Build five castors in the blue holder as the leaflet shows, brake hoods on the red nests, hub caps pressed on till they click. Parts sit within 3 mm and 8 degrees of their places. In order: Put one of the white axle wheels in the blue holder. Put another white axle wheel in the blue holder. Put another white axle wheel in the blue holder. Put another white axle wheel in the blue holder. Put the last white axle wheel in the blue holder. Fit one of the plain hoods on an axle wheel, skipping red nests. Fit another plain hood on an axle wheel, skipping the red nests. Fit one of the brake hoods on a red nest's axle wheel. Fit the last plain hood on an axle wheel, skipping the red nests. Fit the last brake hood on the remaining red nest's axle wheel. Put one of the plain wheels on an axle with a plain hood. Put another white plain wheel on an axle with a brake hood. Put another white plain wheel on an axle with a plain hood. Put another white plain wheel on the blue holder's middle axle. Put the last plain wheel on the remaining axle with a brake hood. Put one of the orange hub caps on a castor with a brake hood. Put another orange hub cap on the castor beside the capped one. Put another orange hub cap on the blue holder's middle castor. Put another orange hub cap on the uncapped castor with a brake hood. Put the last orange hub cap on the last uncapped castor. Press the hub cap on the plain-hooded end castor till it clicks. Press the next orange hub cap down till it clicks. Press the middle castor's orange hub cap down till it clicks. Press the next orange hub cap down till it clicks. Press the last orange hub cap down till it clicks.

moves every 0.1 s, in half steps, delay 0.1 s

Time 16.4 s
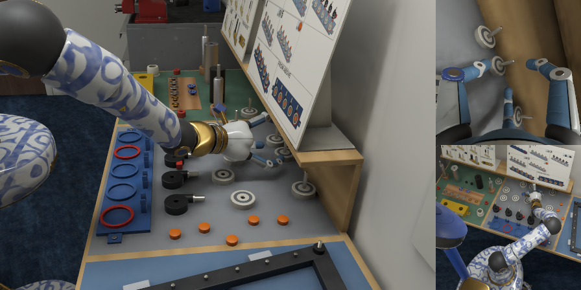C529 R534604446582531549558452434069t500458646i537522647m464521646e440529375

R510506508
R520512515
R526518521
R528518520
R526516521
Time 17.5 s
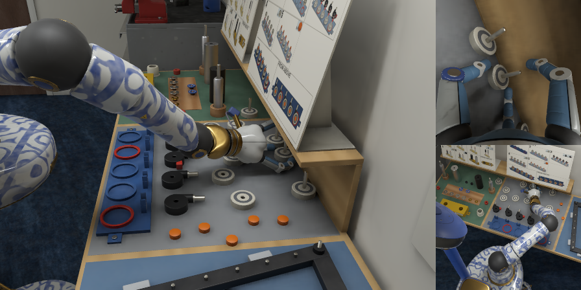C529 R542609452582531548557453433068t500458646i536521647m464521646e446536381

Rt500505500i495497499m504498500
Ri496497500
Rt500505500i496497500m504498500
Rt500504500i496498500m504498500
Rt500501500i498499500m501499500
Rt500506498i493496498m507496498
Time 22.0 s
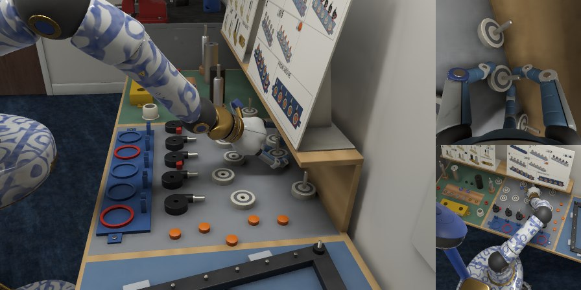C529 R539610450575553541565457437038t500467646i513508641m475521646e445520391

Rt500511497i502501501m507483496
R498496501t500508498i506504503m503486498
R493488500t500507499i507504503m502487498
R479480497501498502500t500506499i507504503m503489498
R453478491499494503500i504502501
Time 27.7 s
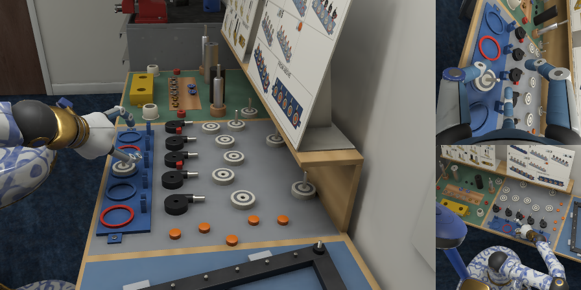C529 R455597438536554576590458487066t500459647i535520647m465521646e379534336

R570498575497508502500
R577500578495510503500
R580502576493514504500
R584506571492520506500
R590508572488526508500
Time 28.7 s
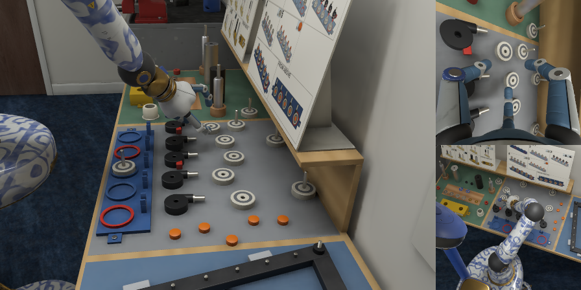C529 R495601475549570552587467463066t500459647i535520647m464521646e432493409

R568518558486526507500
R548516542491520504500
R530514526494514502500
R514508507
hold
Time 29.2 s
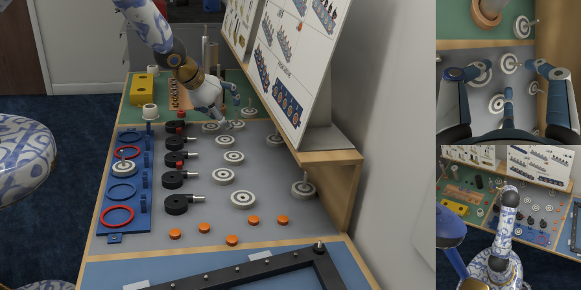C529 R509605487553576538581468451066t500459647i535520647m464521646e433496433

R501502497498502501500
hold
hold
R510506508
R521514517
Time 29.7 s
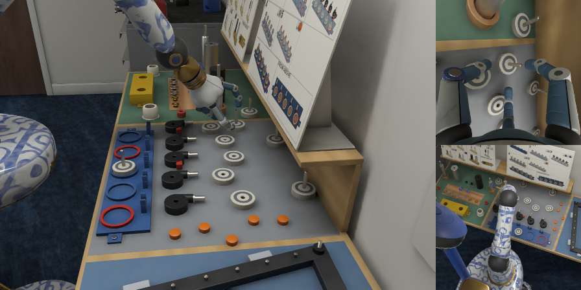C529 R510606488553577537581468451066t500459647i535520647m464521646e433496434

R529520521
R531520520
R528516520
R523514516
R514508510
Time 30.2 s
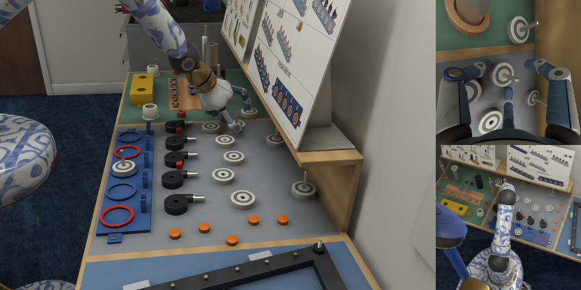C529 R516610493552577536581468451066t500459647i535520647m464521646e438504439

hold
hold
hold
Rt500505500i495497500m504498500
hold
Rt500505500i495497500m504497500
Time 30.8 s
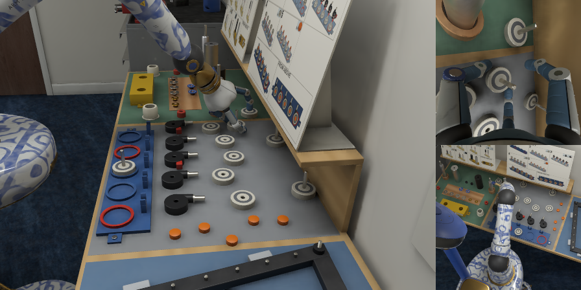C529 R517611494552577536581468451061t500462647i533519647m466520646e438504439

Rt500505500i495497500m504497500
Rt500505500m504497500
Rt500504499i495497498m505497499
Rt500508497i490494496m512493496
Rt500513495i485491493m517489493
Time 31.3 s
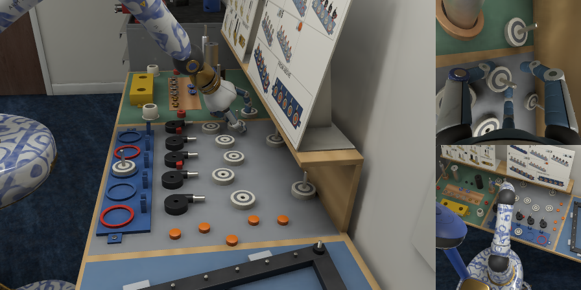C529 R518611494552577536581468451051t500466647i526515646m469519647e438504440

R498492497t500512496i488493495m515488494
R493480493t500514496i491495497m514485494
R479468483500506500500i496498499m512484495
R459462468500512500500t500513497i499500501m510484496
R438462455500520500500t500511497i503502502m508485497
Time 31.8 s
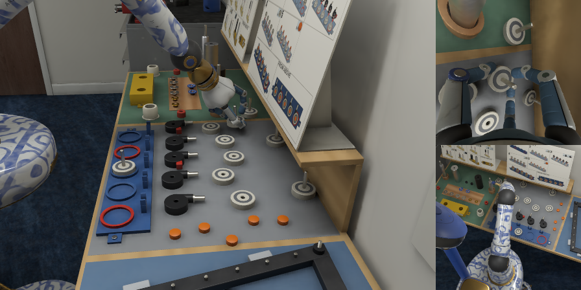C529 R514606491554577535579468448037t500468646i512507640m474521646e433497439

R424466445500528500500t500509498i505503503m505486497
R412476446500536500500t500506498i507504503m503488498
R406488447498546501500t500505499i508504503m502490499
R404494451497554499500t500504499i507504502m502493499
R403494453497558499500
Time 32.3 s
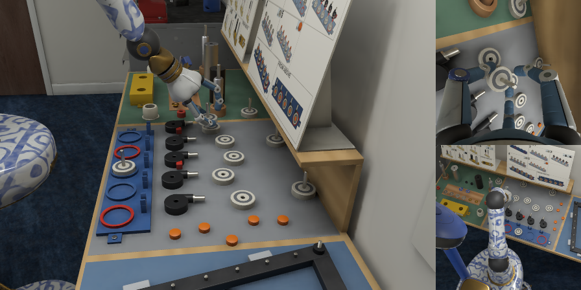C529 R493600476562577517559469426045t500466647i519511644m470519647e410484450

R411492454497554499500t500507498i500501500m506492497
R423490458497548499500t500509497i496498498m510490496
R433490461497544499500t500511497i493496497m513489495e387520586
R439488467499542498500i493496497m513488495e402520566
R441490470499540498500e444498514
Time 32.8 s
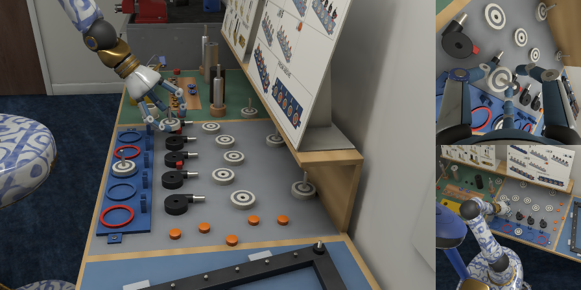C529 R472598464563577489522469408043t500467646i517510643m470519646e383484467

R441498463497538499500i499499500m511487496e486482476
R433504458498542501500t500509497i502501501m509488496e497482471
R426510458498548501500t500508498i504502502m506489497
R435514464498542501500t500507498i505503502m505490498
R453516474498530501500t500506498m504491498
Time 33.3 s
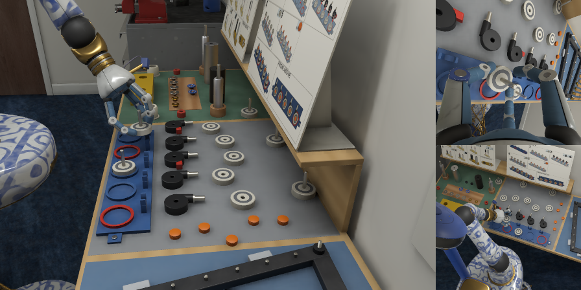C529 R453599452554577465484469406043t500467647i518510643m470519646e380481462

R474512486498518501500
Rt500508498i500499500m507490497
R499500498t500510497i496498499m511488496
Rt500512497i494496498m513487495
Ri495497498
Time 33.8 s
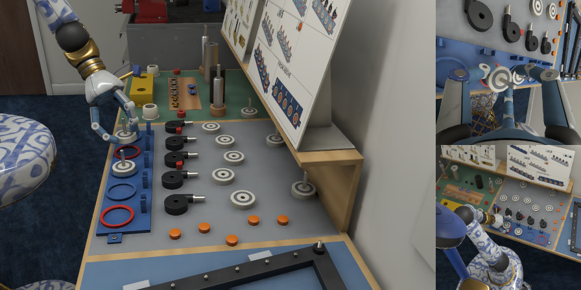C529 R449600450551577460477468408044t500466646i518510644m470518647e380481463

R500506500t500511497i498499499m511488496
R500518500t500509497i502501500m509488496
R500526500t500507498i505503502m506490497
R500530500t500506498i506503502m504491498
R499528498t500506499i505503502m504492498
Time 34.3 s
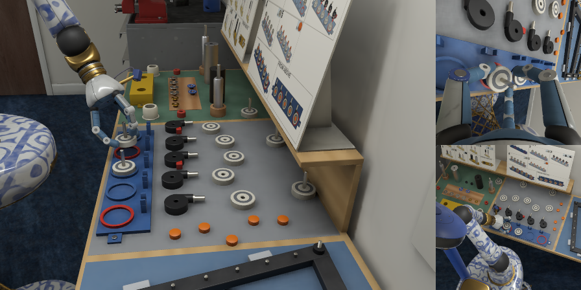C529 R449604450550576460476468408043t500467647i518510643m470518647e380485469

R497522499t500507498i501501500m507491497
R498514501t500510497i496498498m512489495
Rt500512496i494497497m513488495
Ri494497498m513488495
Rm513486495
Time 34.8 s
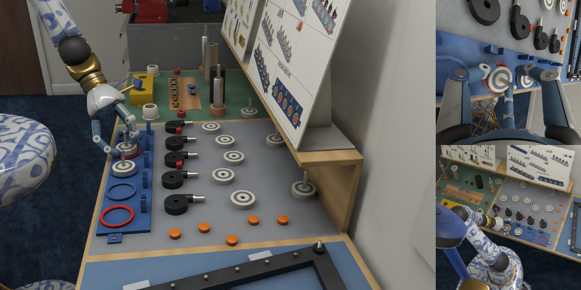C529 R449608450551576460476468408042t500467646i516510642m470519646e380488473

Ri499499500m513489496
Rt500505499m505494498
Rt500499500i502501500m499500500
Rm498499500
Rt500498500i503502500m498500500
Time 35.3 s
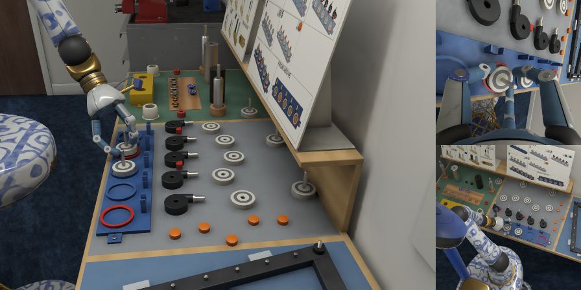C529 R449608450550577460476468408042t500466646i515509642m470521646e380488473

Rt500498500i503502501m498500500
Rt500496500i504502501m497501500
Rt500492500i513508503m494502500
Rt500494500i515509503m495501500
Rt500497500i514508503m498500500
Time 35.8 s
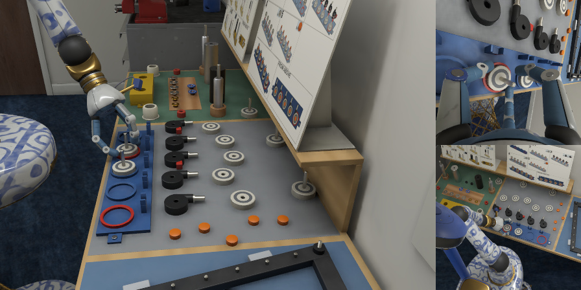C529 R449608450550577460477468408056t500460646i523514644m465522646e380488473

Rm500499500
Rm501499500
Ri502501501
R500488500
R500472500e495476472
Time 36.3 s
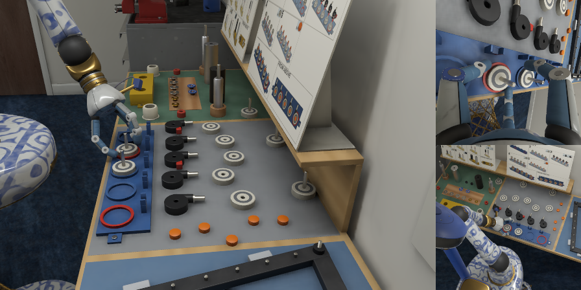C529 R449608450550577460477468408066t500459646i534520646m464521646e380487472

R501460497i501500500e494468458
R502454499
R513458498499498498500
R529470497496496493500
R555480499492494488500
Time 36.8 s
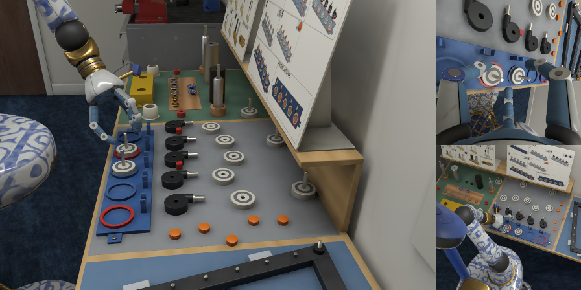C529 R452597450552575460478467408066t500459646i536520647m464521646e380480462

R579486502490492485500
R592492510490490482500e515544558
R598500523490488482500e517558571
R597508536490488482500
R596514541490488482500
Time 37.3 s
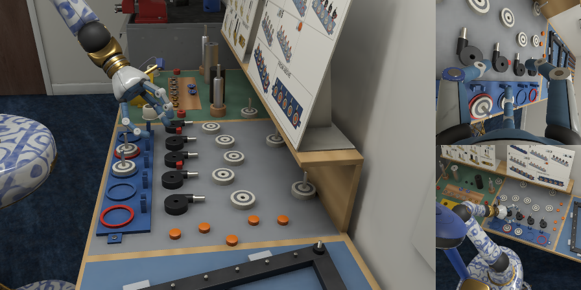C529 R473596453564565459480463409066t500459646i536520647m464521646e385492476

R593518541490486482500
R595518540489486481500e519590564
R597518540488486479500e518598563
R596516539490484478500
R594516535490484478500
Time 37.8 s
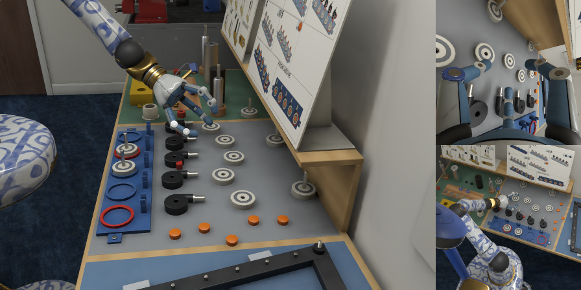C529 R499600464577549461482457411066t500459646i536520647m464521646e393514491

R597518536489484481500
R594518535492488484500
R587516533494490487500e552568501
R571514527e544548494
R550510520
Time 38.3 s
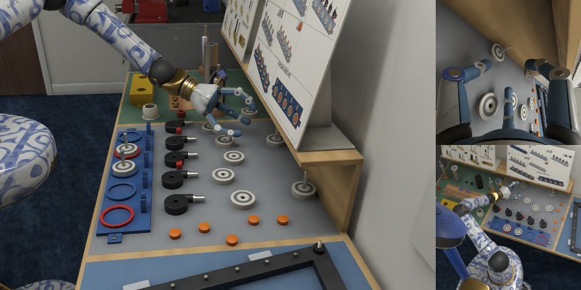C529 R523603473587535465484453413066t500459646i536520647m464521646e406532493

R527506511
R511504505
hold
hold
hold
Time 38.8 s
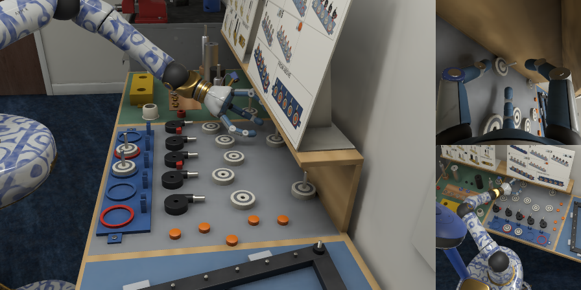C529 R529604475587535466485453413066t500459646i536520647m464521646e409534492

R509504496
R519510489
R528514484
R530516484
R530518484
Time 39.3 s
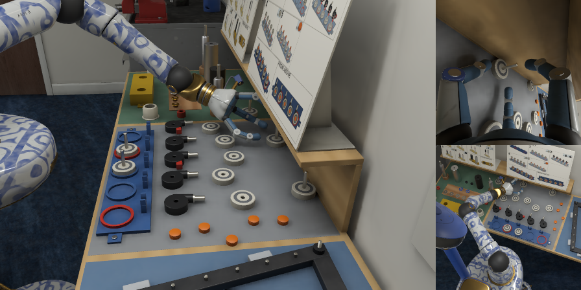C529 R533607473587535466485453413066t500459646i536520647m464521646e414537490

R530516484
R526514485
R521510488
R512504492
hold
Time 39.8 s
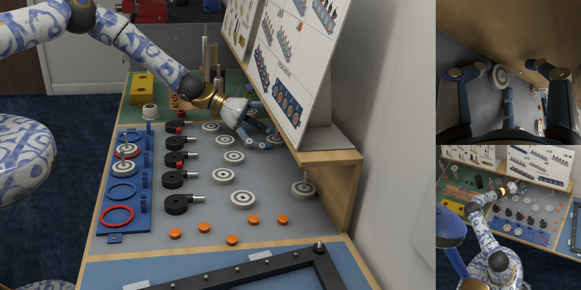C529 R540610469587535466485453413066t500459646i536520647m464521646e419541487

R500500500
hold
Rt500502500i497499500m502498500
Rt500508500i495498500m504497500
Rt500506500
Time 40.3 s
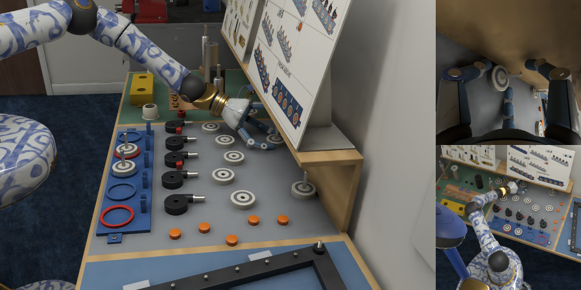C529 R540610469587534466485453413064t500460646i535520647m465520647e419541487

Ri496497500m504498500
Rt500499500i496497500m501500500
Rt500503499i497498499m503498499
Rt500508498i491495497m509494497
Rt500513497i486492495m515490495
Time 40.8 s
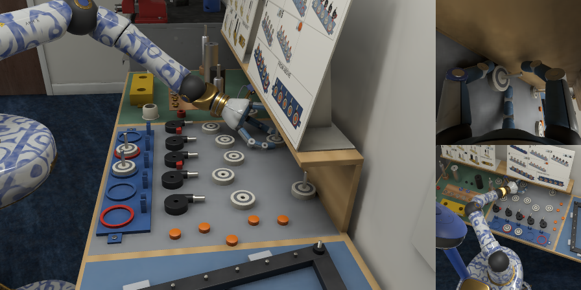C529 R540610469587535466485453413054t500465646i528516646m468519646e419542487

R499498498t500513497i487492495m516490495
R492488498t500514496i490494496m515487494
R480478499t500514496i495498499m514485495
R454476497t500513496i500500501m511483495
R428476493t500512497i502502502m510483496e426484541
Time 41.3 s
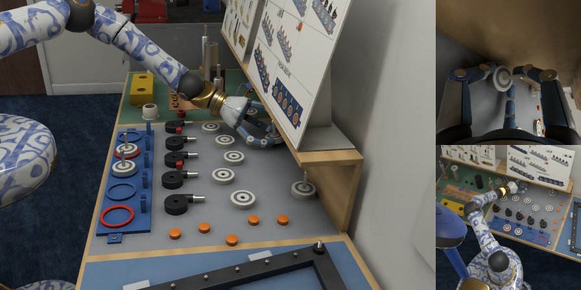C529 R537608469588535466485453413040t500468646i515509642m474521646e414538490

R404478490t500510497i503502501m507483495
R394478490t500509498i504503502m505484497
R390480490499502498500t500508498i505503502m505486497
R390480495m506487497e398482524
R391482499i500499500m507489497e404468512
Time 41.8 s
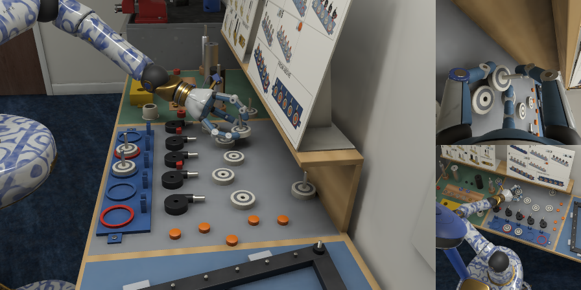C529 R511602467588534467485453413046t500466647i520512645m470518647e386535500

R391482504500504500500i498498499m508489497e415452500
R390486509t500510497i497498498m509488496
R391486514500504500500
R390488512499506498500i499500499
R392490508e435442472
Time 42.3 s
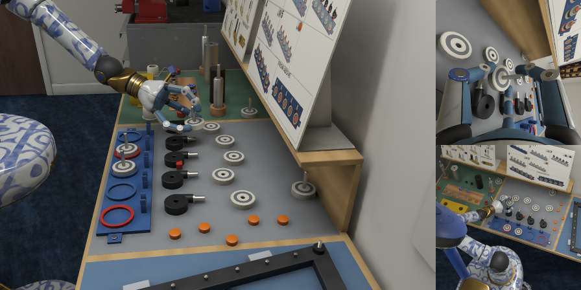C529 R478597469587534465484454413044t500467647i519511643m469518647e364521497

R392492508t500510497m510487496e435448469
R392496508t500511497i499499500m511487495e440452466
R394504511500504500500m511486495e447462468
R407512512e459476475
R429516509498504501500i499500500e470488484
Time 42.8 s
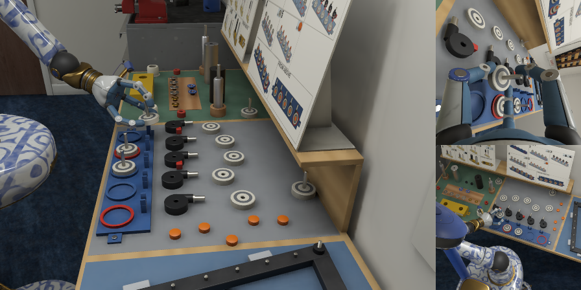C529 R453597471587534464483454413044t500467647i519511644m469518647e348511488

R454514507
R479508505t500510497i500501500m510487496
Ri501501500
R500502500
hold
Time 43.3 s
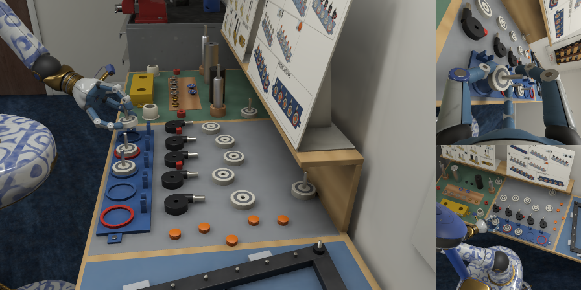C529 R445599471587534463482453414045t500467647i519511644m469518647e346511487

R500502500501500502500i497498499
R500510500503500508500t500511497m511487495
R502522499503500512500i496498499
R503530498505500514500i499500500m511486495
R503532498505500514500i501501501m510486496
